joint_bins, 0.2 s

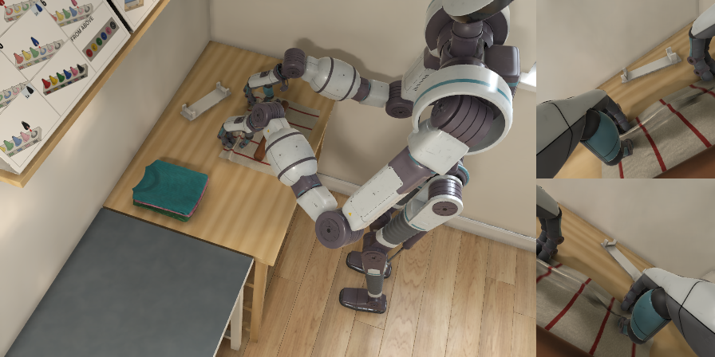R joints 16 13 -8 109 5 -77 17, 632 -219 819, 0 1 -100, 100 -9 0, 18, tips 23 43 150, 29 78 153, 6 83 153. L joints 35 19 -44 101 8 -77 42, 651 7 819, -1 0 -100, -100 9 1, 20, tips 23 -42 151, 30 -81 153, 6 -84 153. Torso joints 554. Base. Camera 303 1218 2302, 11 -59 -80, -97 -25 6

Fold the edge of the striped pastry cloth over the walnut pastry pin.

127 128 128 129 128 128 128 25 128 129 128 128 126 128 128 127 128 127 128 128 129 127 128 128 26 128 126 128 128 129 128 128 130 128 128 128 128 128
